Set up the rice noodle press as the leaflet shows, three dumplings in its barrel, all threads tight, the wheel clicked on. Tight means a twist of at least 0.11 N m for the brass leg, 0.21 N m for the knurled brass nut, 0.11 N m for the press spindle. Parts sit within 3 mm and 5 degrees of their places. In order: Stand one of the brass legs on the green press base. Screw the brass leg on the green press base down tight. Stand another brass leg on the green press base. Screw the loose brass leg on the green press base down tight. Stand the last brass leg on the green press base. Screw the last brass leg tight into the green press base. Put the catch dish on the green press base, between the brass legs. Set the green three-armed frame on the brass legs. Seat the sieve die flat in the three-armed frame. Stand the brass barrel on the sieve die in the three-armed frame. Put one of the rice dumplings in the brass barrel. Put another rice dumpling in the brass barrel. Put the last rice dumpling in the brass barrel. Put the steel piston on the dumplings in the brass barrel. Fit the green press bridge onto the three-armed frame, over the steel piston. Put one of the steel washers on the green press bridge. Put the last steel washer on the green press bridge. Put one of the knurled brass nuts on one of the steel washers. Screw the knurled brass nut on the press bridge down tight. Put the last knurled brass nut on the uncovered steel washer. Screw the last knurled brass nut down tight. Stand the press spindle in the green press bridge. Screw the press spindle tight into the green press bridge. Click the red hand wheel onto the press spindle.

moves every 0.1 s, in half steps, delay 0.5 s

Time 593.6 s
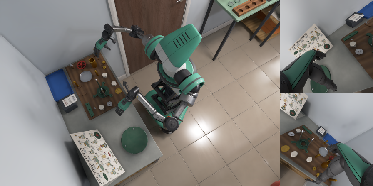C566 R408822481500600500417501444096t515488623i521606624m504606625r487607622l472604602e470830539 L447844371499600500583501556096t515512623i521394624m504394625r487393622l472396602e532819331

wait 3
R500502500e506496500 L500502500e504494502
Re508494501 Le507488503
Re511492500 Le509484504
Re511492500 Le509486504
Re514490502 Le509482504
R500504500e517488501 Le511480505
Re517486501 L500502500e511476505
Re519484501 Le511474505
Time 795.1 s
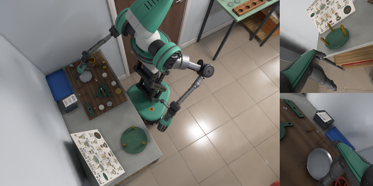C566 R349886467500600500428500431096t515467609i521626610m504627612r488627607l470622587e429825539 L522871345500600500565500576096t515512623i521394624m504394625r487393622l472396602e596798421

R501508498
R502516496
R500526496
R499534497t500503503i500498502m500496503r500499502l501497503
R500532500t500505504i500496504m500494504r500496504l501496504
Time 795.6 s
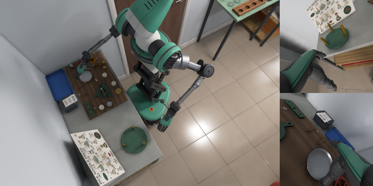C566 R349886467500600500428500431096t515467609i521626610m504627612r488627607l470622587e429825539 L522871345500600500565500576096t515512623i521394624m504394625r487393622l472396602e596799421

R500524500i500495504
R500514500t500502501i500499500m500499500r500496503
Rt500502501i500498500m500499500
Rt500498499i500499501m500500501
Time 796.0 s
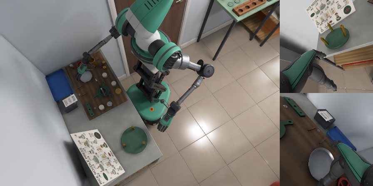C566 R349892466500600500428500431096t515467610i521626610m504627612r488627607l470622587e429826536 L522871345500600500565500576096t515512623i521394624m504394625r487393622l472396602e596799421

Rt500502501i500497503m500496503r500497502l501497503
Rt500502502m500496504r500495504
Rt500503502i500495504m500495504
Ri500495503m500495503r500495503l500496503
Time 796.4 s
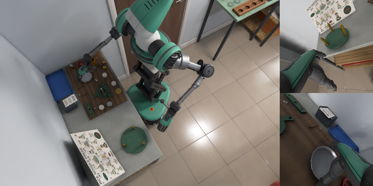C566 R349895466500600500428500431096t515472613i521622613m504622615r488622612l471619591e429827535 L522871345500600500565500576096t515512623i521394624m504394625r487393622l472396602e596799421

Rt500502501i500494504m500494504r500494503l500496503
Rt500503502i500494504m500494504r500495503l500496503
Rt500504502m500495503r500496503l500495504
Rt500504503i500494504m500494503r500496503l500494505
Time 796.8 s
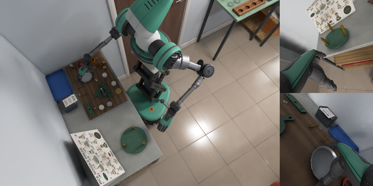C566 R349895466500600500428500431096t515474615i521619616m504618619r488618615l472616593e429827535 L522871345500600500565500576096t515512623i521394624m504394625r487393622l472396602e596799421

Rt500504502i500499500m500494502r500495503l500495504
Rt500504502m500494501r500495502l500495503
Rt500501500i500495502m500499500r500493501l500495503
Rt500504501i500492503m500499500
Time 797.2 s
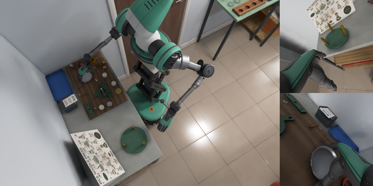C566 R349895466500600500428500431096t515477617i521613621m504611623r488612619l472611597e429827535 L522871345500600500565500576096t515512623i521394624m504394625r487393622l472396602e596799421

Rt500508502i500490504m500497500
Rt500510503
Rt499509503m500496501r500498501
hold
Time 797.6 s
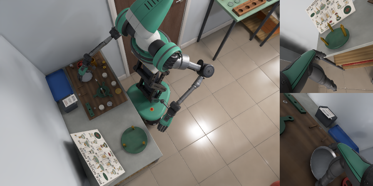C566 R349895466500600500428500431096t515480619i521612621m504608624r488606621l472604602e429827535 L522871345500600500565500576096t515512623i521394624m504394625r487393622l472396602e596799421

Rt499507502i499490504r500497501
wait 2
R501490498500498500500
R503476493500496500500
R507458483500494500500
